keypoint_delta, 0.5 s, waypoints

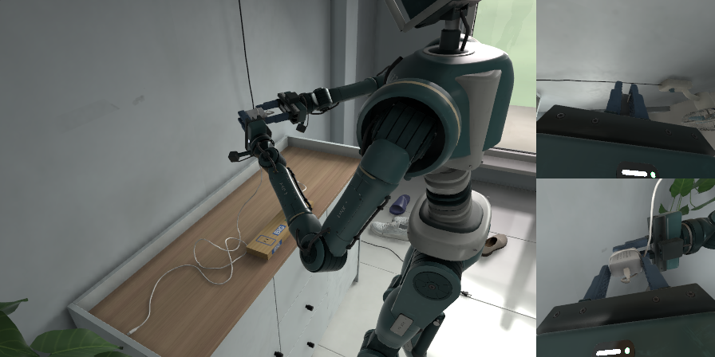R -45 416 1112, -89 0 -45, 43 29 -85, 56. L -111 414 1093, -41 -31 86, 12 -95 -28, 14. Base. Camera 809, -4 50 86, 100 8 0

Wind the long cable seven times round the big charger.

R500500500517512466483488534 L505500503499513503502487496
